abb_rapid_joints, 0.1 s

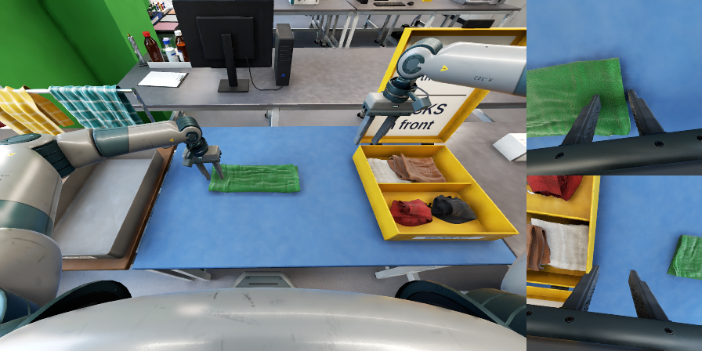R joints 107 56 -111 103 -82 81 -135, 592 -367 217, 0 0 -100, 1 100 0, 54. L joints 72 44 -92 103 -103 74 -120, 575 214 20, -1 -10 -99, 0 99 -10, 50. Torso joints 739. Base. Head 0 54. Camera 129 -1 654, 58 0 -82, 0 -100 0
T_ROB_R: MoveAbsJ [107.2,56.1,-110.8,102.8,-82.0,81.4,-135.3], vmax, fine, tool0;
T_ROB_R: g_MoveTo 53.6;
T_ROB_L: MoveAbsJ [72.2,43.9,-92.1,103.1,-103.0,74.0,-119.8], vmax, fine, tool0;
T_ROB_L: g_MoveTo 50.5;
Set_torso [739.5];
Set_base [0.0,0.0,0.0];
Set_head [0.0,54.4];

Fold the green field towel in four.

T_ROB_L: MoveAbsJ [71.8,43.7,-92.2,102.8,-103.3,73.6,-119.8], vmax, fine, tool0;
Set_base [0.0,-0.1,0.0];
